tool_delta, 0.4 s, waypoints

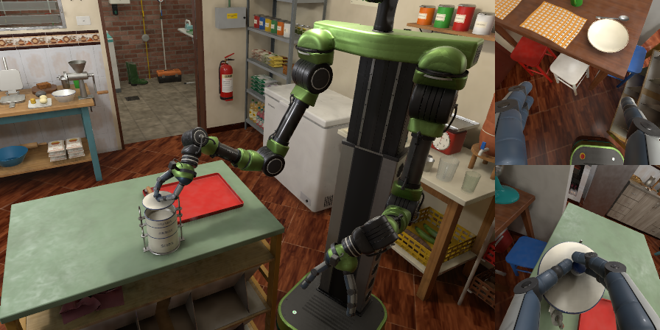R -294 708 1054, -72 60 -34, -63 -37 69, 7, tips 0 -16 145, 12 1 144, -12 16 147. L 241 813 713, -34 82 -46, -75 6 66, 126, tips 0 75 145, 12 -74 147, -12 -74 147. Base. Camera 1814, 1 48 88, 100 -2 0

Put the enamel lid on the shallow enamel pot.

R472485524499500500493t500508497i500500500m500486495 L500500500500500500500 B500500500
